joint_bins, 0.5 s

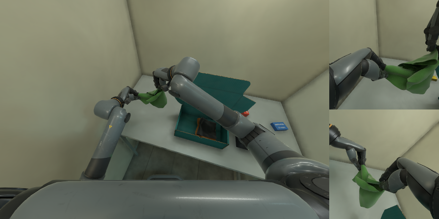R joints 37 31 -41 120 31 -71 29, 554 32 286, 18 16 -97, 74 62 24, 0, tips 16 37 124, 24 50 125, 6 48 124, -14 43 56. L joints -7 16 -16 126 7 -50 50, 556 154 204, 39 -54 -75, -92 -31 -26, 0, tips 14 -40 124, 24 -52 125, 6 -50 125, -13 -48 121. Torso joints 753. Base. Head 0 54. Camera 123 0 678, 58 0 -81, 0 -100 0

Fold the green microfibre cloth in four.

117 131 126 130 120 139 127 0 128 128 128 128 128 128 128 128 128 128 128 128 150 135 115 134 81 84 122 1 128 128 128 128 128 128 128 128 128 128 128 128 128 128 128 128 128 128
